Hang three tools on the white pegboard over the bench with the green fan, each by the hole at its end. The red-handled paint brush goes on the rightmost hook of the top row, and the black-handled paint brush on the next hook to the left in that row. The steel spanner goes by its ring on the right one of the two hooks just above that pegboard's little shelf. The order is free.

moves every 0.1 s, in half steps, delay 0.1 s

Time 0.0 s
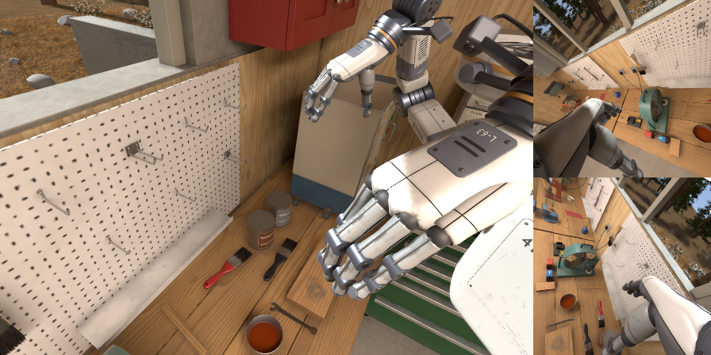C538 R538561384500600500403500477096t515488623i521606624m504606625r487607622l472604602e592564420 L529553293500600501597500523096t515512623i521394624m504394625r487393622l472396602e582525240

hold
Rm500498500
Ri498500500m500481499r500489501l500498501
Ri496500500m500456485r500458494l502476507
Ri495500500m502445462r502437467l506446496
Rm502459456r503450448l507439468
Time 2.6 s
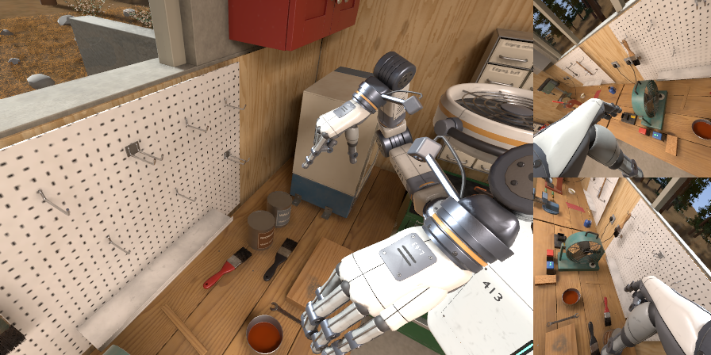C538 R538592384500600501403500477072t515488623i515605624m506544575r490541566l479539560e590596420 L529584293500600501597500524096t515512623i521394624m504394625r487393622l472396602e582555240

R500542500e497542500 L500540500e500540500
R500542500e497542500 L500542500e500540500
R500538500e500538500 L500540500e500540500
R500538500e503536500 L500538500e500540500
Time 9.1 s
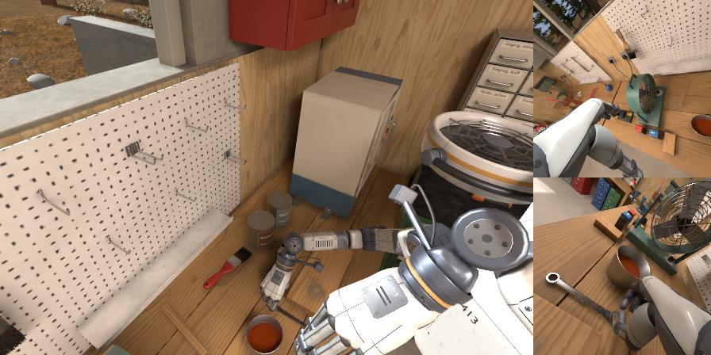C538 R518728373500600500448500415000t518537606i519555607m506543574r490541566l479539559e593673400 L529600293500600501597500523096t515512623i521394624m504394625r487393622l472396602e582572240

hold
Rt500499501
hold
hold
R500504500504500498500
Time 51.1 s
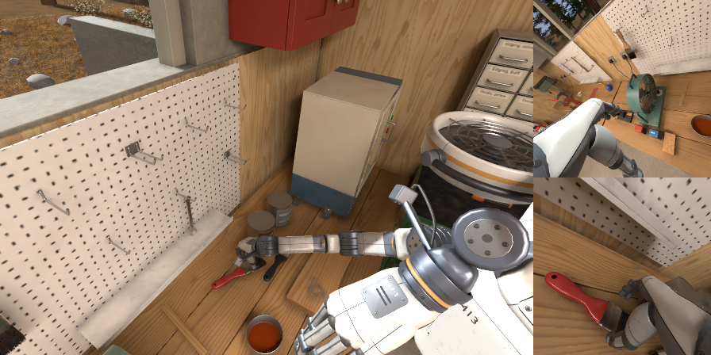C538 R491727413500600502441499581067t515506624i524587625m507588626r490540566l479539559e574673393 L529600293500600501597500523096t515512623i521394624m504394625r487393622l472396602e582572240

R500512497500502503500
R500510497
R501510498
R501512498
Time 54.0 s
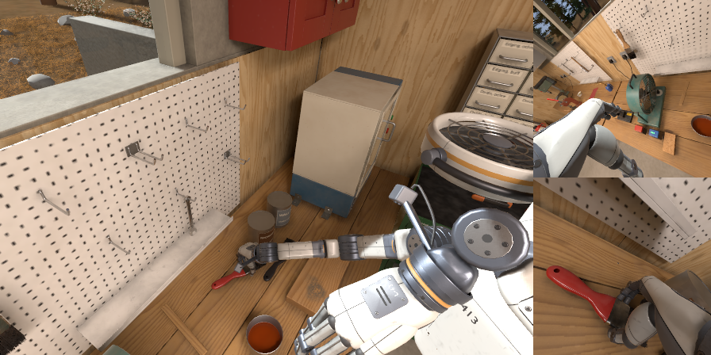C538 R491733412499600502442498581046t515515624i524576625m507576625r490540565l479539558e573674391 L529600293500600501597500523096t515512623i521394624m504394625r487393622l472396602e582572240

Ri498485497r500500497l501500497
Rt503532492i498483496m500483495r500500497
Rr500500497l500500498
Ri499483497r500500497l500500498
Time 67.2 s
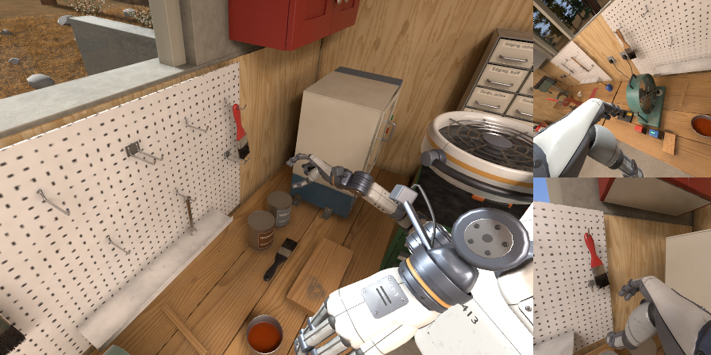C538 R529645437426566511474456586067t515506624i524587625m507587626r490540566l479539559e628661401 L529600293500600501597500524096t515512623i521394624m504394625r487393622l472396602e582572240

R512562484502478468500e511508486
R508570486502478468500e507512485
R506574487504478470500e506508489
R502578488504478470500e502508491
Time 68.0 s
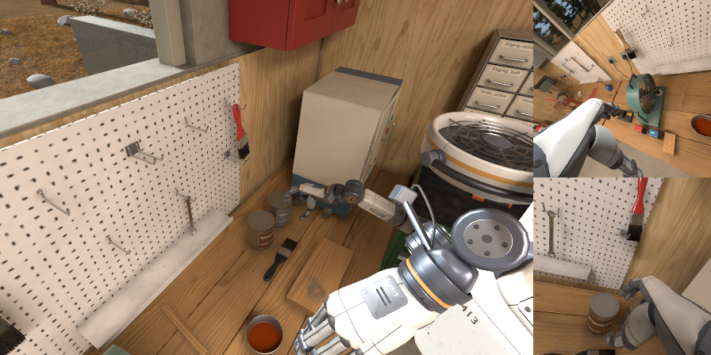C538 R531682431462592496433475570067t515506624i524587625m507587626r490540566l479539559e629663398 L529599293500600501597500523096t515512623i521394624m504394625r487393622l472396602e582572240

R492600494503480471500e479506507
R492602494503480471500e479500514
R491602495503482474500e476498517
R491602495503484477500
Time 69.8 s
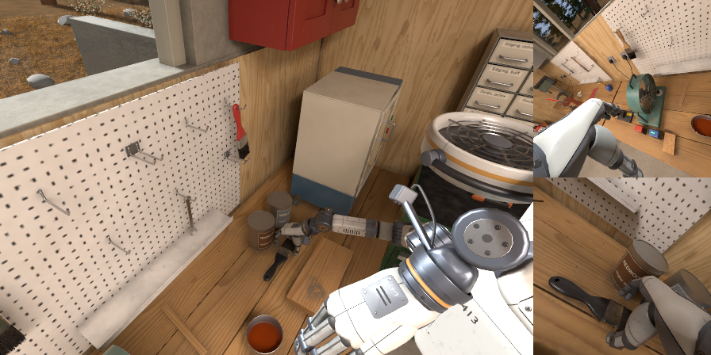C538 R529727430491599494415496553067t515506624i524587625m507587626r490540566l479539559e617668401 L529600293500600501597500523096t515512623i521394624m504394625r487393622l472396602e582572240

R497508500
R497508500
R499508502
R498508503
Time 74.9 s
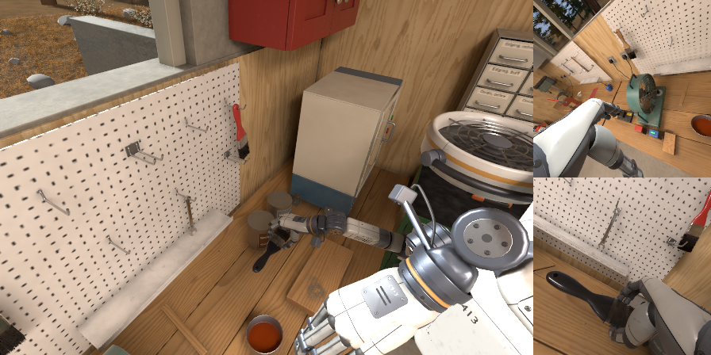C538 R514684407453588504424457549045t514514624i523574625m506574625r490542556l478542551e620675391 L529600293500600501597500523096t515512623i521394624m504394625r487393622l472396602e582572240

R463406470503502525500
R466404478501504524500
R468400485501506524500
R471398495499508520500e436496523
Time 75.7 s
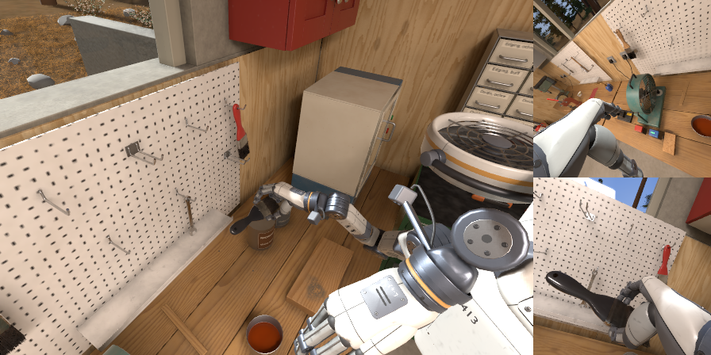C538 R502642405432573511444440557045t514514624i523574625m506574625r490542556l478542551e593673399 L529600293500600501597500524096t515512623i521394624m504394625r487393622l472396602e582572240

R492398532493516505500
R496400540494518501500
R499402546494520498500
R504404552493520497500
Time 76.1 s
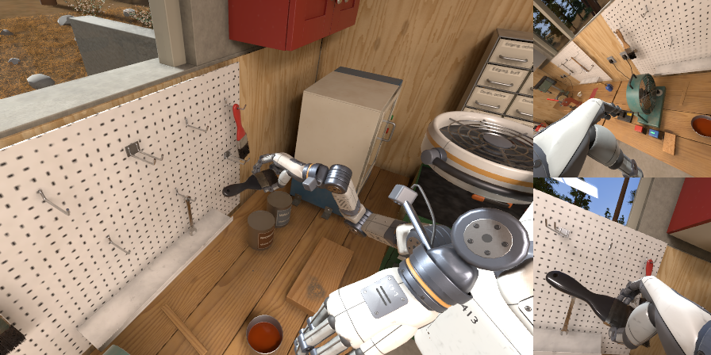C538 R501621414434573517453442567045t514514624i523574625m506574625r490542556l478542551e578656410 L529600293500600501597500523096t515512623i521394624m504394625r487393622l472396602e582572240

R508406557494520495500
R508410560493522492500
R508416560493522492500
R502426558495518493500
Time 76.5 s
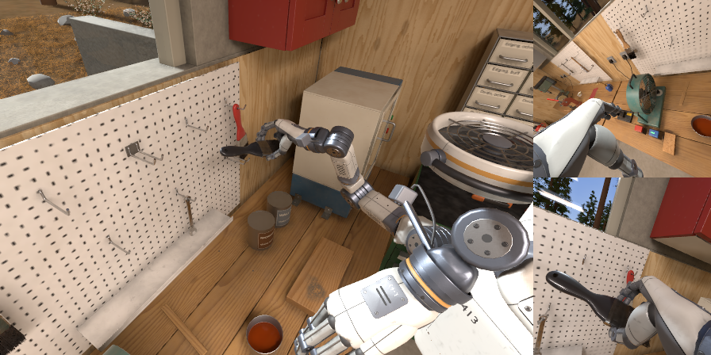C538 R502602427441577523462448576045t514514624i523574625m506574625r490542556l478542551e576633417 L529600293500600501597500523096t515512623i521394624m504394625r487393622l472396602e582572240

R490442551497514495500
R477464541498510496500
R469482529
R472492519
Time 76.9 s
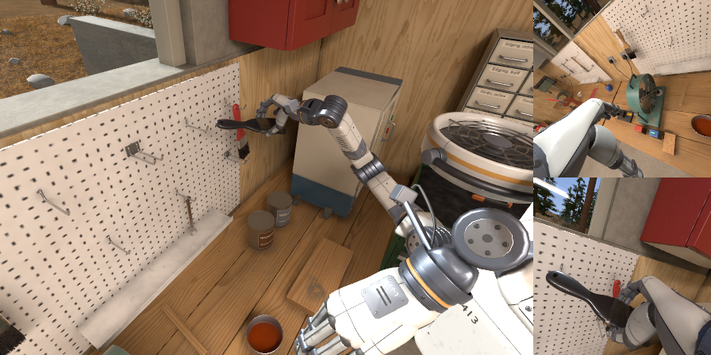C538 R499593436446580525466451580045t514514624i523574625m506574625r490542556l478542551e579616419 L529600293500600501597500523096t515512623i521394624m504394625r487393622l472396602e582572240

R481496511
R491498505
hold
hold
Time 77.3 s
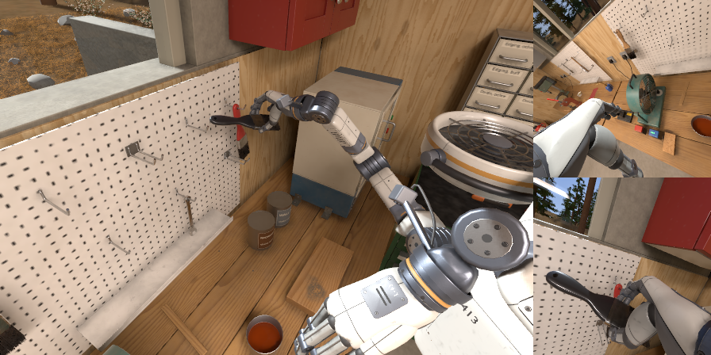C538 R496593438446580526466451580045t514514624i523574625m506574625r490542556l478542551e580614418 L529600293500600501597500524096t515512623i521394624m504394625r487393622l472396602e582572240

R496502499
R490504500
R485508503499498502500
R482510503
R485512503
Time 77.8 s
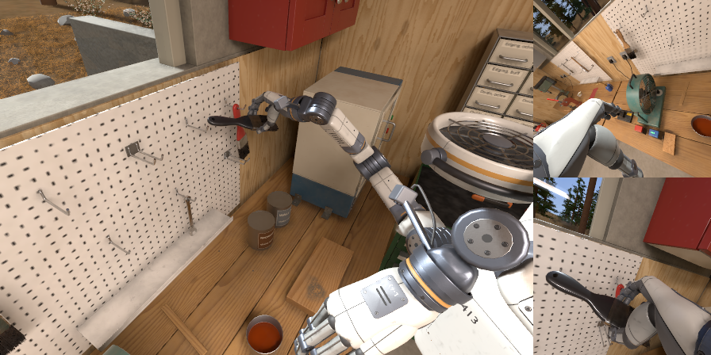C538 R493595438445580525465451580045t514514624i523574625m506574625r490542556l478542551e579613418 L529600293500600501597500523096t515512623i521394624m504394625r487393622l472396602e582572240

R490510502
R495510503
R495512503
R495514503
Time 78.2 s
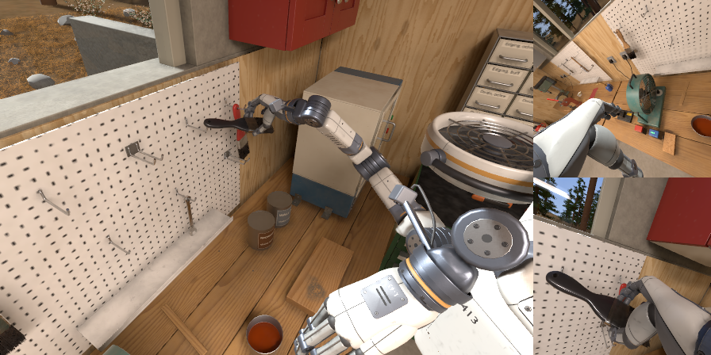C538 R492597439445580525465451580045t514514624i523574625m506574625r490542556l478542551e579615418 L529600293500600501597500523096t515512623i521394624m504394625r487393622l472396602e582572240

R496514502
R496512502
R496512502
R496510502
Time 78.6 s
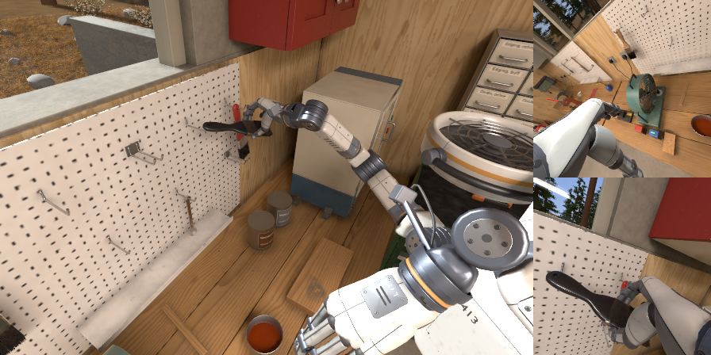C538 R490600440445580525465451580045t514514624i523574625m506574625r490542556l478542551e579617418 L529600293500600501597500523096t515512623i521394624m504394625r487393622l472396602e582572240

R496506502
R499502502
hold
hold
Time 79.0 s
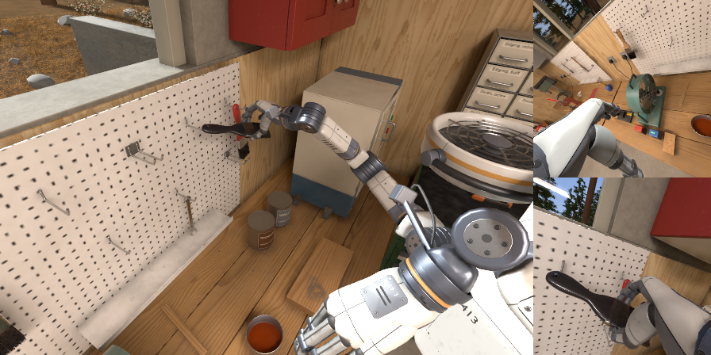C538 R490601440445580525465451580045t514514624i523574625m506574625r490542556l478542551e578617418 L529600293500600501597500523096t515512623i521394624m504394625r487393622l472396602e582572240

R500502500
R502508497499504504500
R504518495500508510500
R505530491501514518500
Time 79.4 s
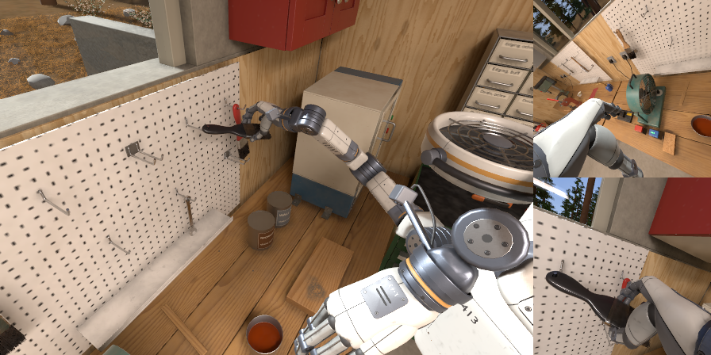C538 R490603439442577527471449581045t514514624i523574625m506574625r490542556l478542551e578621418 L529600293500600501597500523096t515512623i521394624m504394625r487393622l472396602e582572240

R504540485500520526500
R502542481497522529500t501533492m500484495r499501500
R499536479496522530500
R493532477496522530500
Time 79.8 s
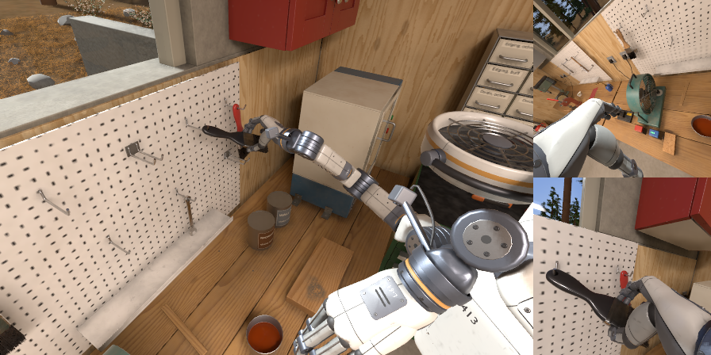C538 R490610435432564534492447584045t515514624i524574625m506574625r490543556l478542551e576634417 L529600293500600501597500524096t515512623i521394624m504394625r487393622l472396602e582572240

R488532477495520532500
R482530478495518532500
R479530478495518532500
R478532480494516533500
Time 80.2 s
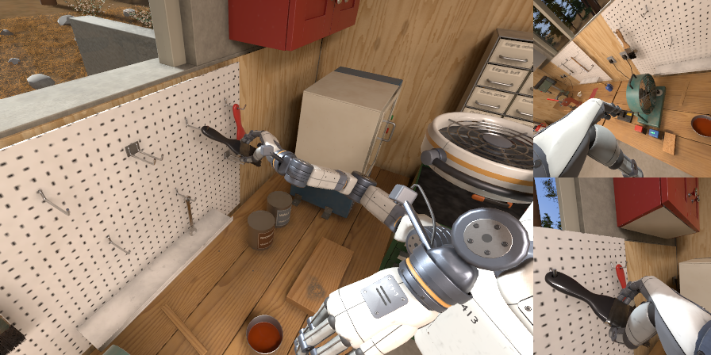C538 R486617430423546544520452585045t513514624i523574625m506574625r489543556l478542551e574633417 L529600293500600501597500524096t515512623i521394624m504394625r487393622l472396602e582572240

R474534482492514535500
R468536482492514532500
R467536484492512532500
R467534484492510535500
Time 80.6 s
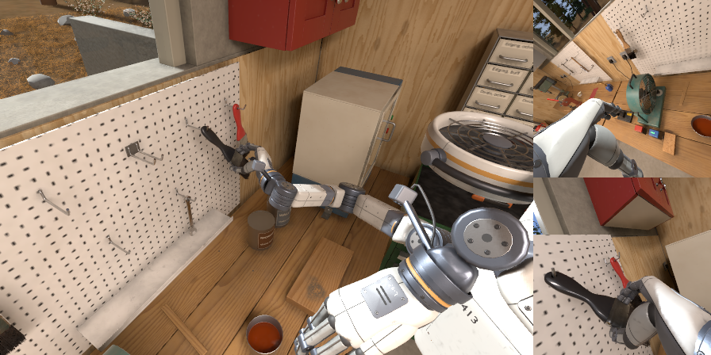C538 R480623427418531549537463585045t513514624i523574625m506574625r489543556l478542551e566644410 L529600293500600501597500524096t515512623i521394624m504394625r487393622l472396602e582572240

R466532485494510533500t504533492
R466526488493508531500
R469518491494506526500
R469510493496504525500
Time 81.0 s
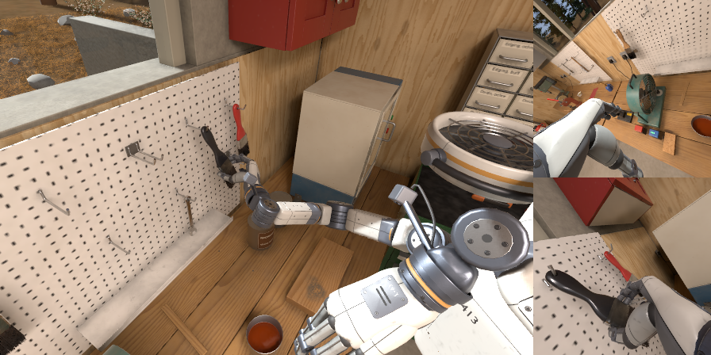C538 R472628425416512553550479584045t514514624i523574625m506574625r489543556l478542551e558652401 L529600293500600501597500524096t515512623i521394624m504394625r487393622l472396602e582572240

R471506495495504522500
R473504496495502519500
R473504499496502517500
R472504500496502515500
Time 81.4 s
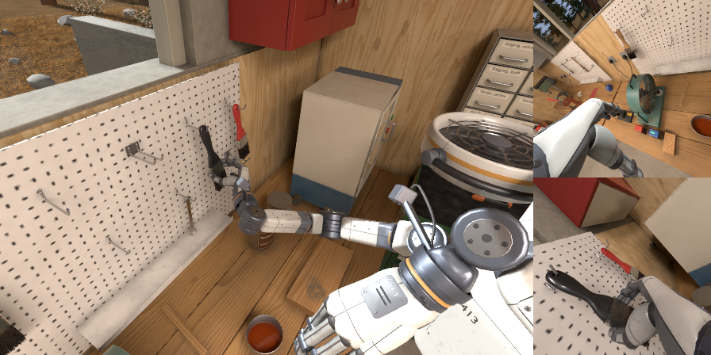C538 R466628424416503554553488584045t514514624i523574625m506574625r489543556l478542551e553654394 L529600293500600501597500524096t515512623i521394624m504394625r487393622l472396602e582572240

R470506502496502515500
R468508502496500515500
R469508501494500513500
R476508501495500509500
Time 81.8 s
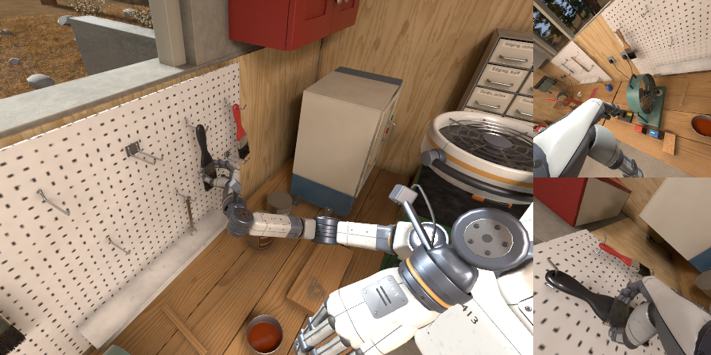C538 R460630425416496555555497584045t514514624i523574625m506574625r489543556l478542551e547653388 L529600293500600501597500524096t515512623i521394624m504394625r487393622l472396602e582572240

R485508503498500506500
R492504501
hold
hold
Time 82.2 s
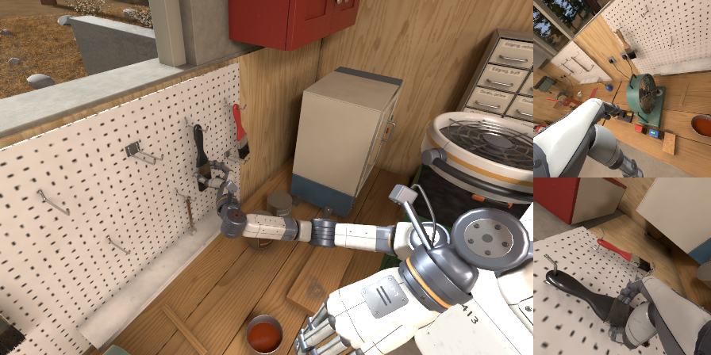C538 R457630425417494555555500584045t515514624i523574625m506574625r489543556l478542551e546653386 L529600293500600501597500523096t515512623i521394624m504394625r487393622l472396602e582572240

hold
Rt501517498i499492499m500492498
R500502500t499500500i500499500m500499500
Rt500498500i500502500m500502500
Rt500497500i500504500m500504500
Rt500492500i500511500m500511500r500499502l500499501
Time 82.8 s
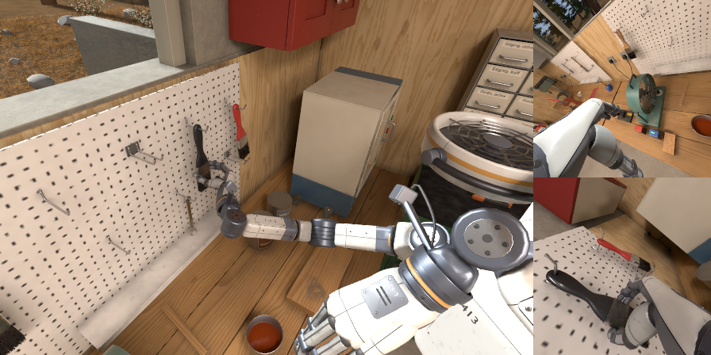C538 R457631425417494555555500584051t515511624i523577625m506577625r489543556l478542551e546653386 L529600293500600501597500523096t515512623i521394624m504394625r487393622l472396602e582572240

Rt500490500i500513500m500514500r500500504l501498505
Rt500494500m500510500r500499505l500499503
Rt500499500i500504500r500499503l501498505
Rr501497504l500500503
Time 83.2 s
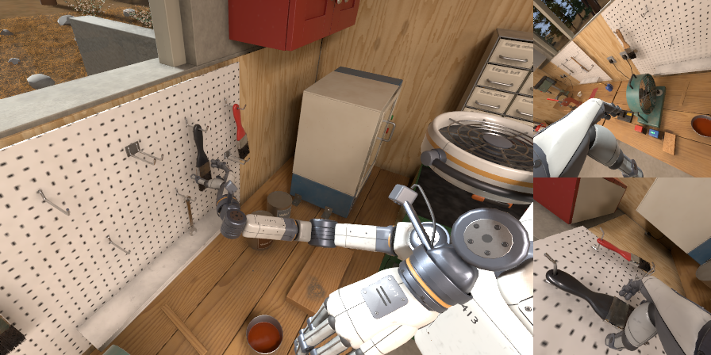C538 R457631425417494555555499584071t515503625i523589625m506589625r490542561l478540555e546653386 L529600293500600501597500523096t515512623i521394624m504394625r487393622l472396602e582572240

Rl500500502
Rr500499503l501500502
Rr500500503l501499503
Rr500500502l501499502
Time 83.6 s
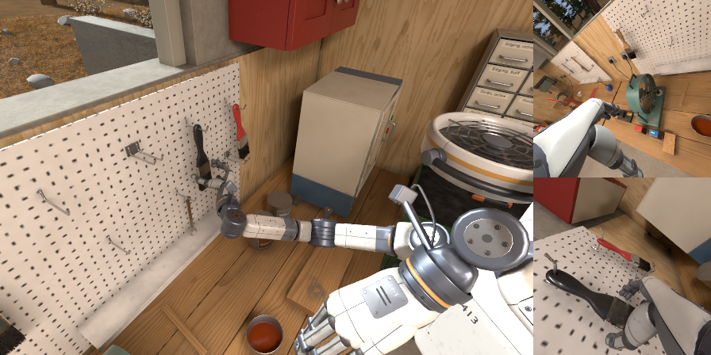C538 R457631425417494555555499584070t515504625i523589625m506589625r490540565l479539559e546653386 L529600293500600501597500523096t515512623i521394624m504394625r487393622l472396602e582572240

R500502500r500501501
R503502500
R504500498
R511498493
R520500488
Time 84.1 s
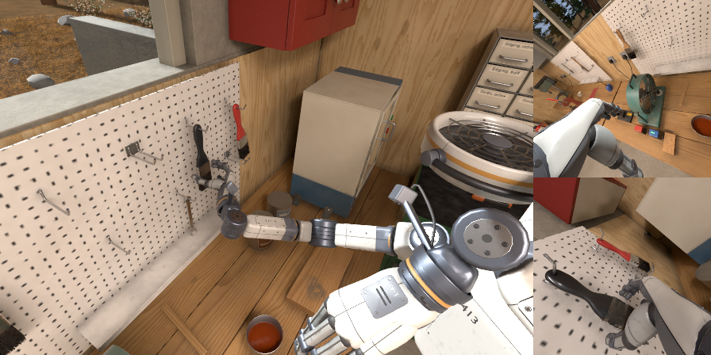C538 R458631424416494555555500584070t515504625i523589625m506589625r490540566l479539559e547654386 L529600293500600501597500523096t515512623i521394624m504394625r487393622l472396602e582572240

R533500481
R551500472
R567500458
R577500449e540548501
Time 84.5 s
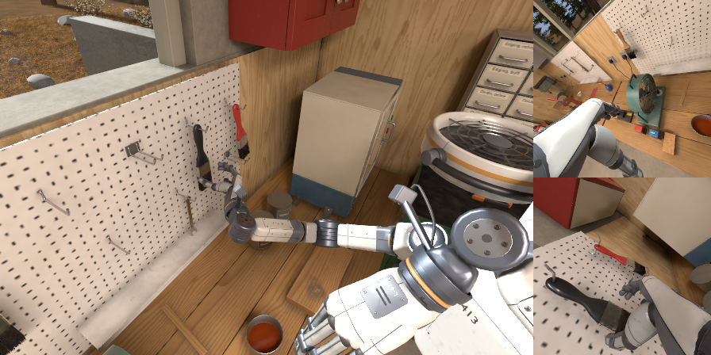C538 R467631419416494555555500584070t515504625i523589625m506589625r490540566l479539559e553659390 L529600293500600501597500523096t515512623i521394624m504394625r487393622l472396602e582572240

R578500450e538558482
R575502455e535558472
R559500465e527544473
R539500477e517528478
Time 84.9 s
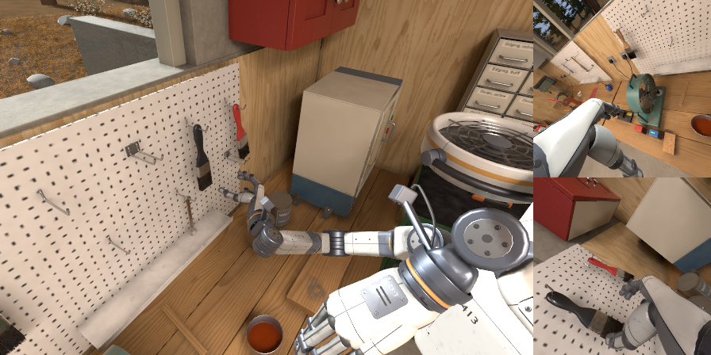C538 R483631409416494554555500584070t515504625i523589625m506589625r490540566l479539559e560670386 L529600293500600501597500523096t515512623i521394624m504394625r487393622l472396602e582572240

R520500488e508514486
hold
hold
R500500500
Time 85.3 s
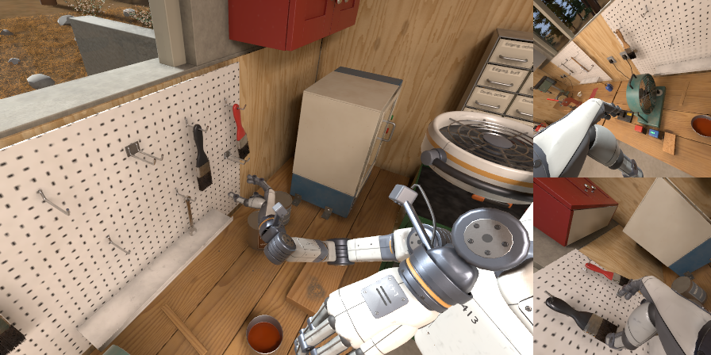C538 R487631407417494555555500584070t515504625i523589625m506589625r490540566l479539559e562672384 L529600293500600501597500523096t515512623i521394624m504394625r487393622l472396602e582572240

hold
hold
hold
hold
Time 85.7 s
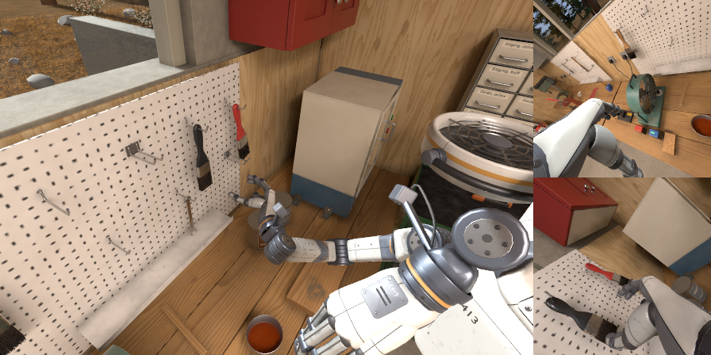C538 R487631407417494555555500584070t515504625i523589625m506589625r490540566l479539559e562672384 L529600293500600501597500524096t515512623i521394624m504394625r487393622l472396602e582572240

hold
hold
hold
hold
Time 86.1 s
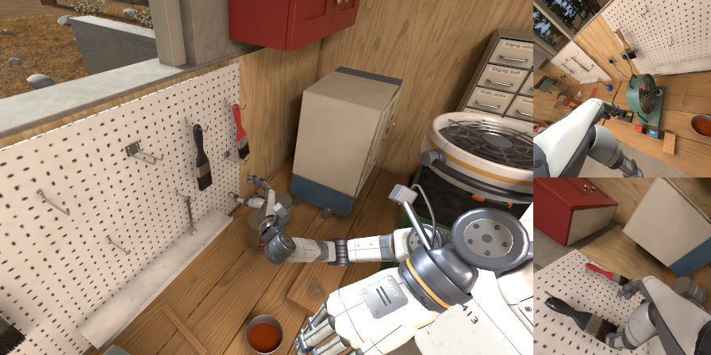C538 R487631407417494555555500584070t515504625i523589625m506589625r490540566l479539559e562672384 L529600293500600501597500524096t515512623i521394624m504394625r487393622l472396602e582572240

done
